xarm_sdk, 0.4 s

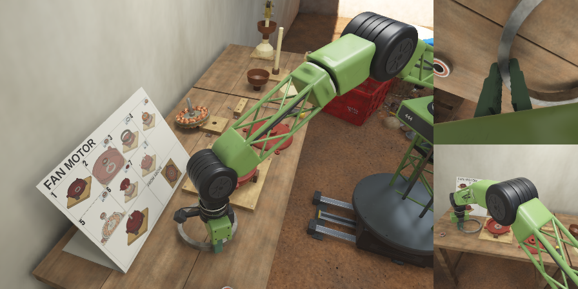R 1077 279 16, -1 13 -99, 5 -99 -13, 13. Base. Camera 1189 687 728, -20 -73 -65, -96 27 0
arm.set_servo_cartesian([1076.7, 278.9, 15.6, -172.4, 0.0, 2.9])
arm.set_gripper_position(108)
base.move(0.0, 0.0, 0.0)

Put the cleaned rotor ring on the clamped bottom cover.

arm.set_servo_cartesian([1077.3, 273.0, 65.3, -154.8, 0.0, 2.8])
arm.set_gripper_position(0)
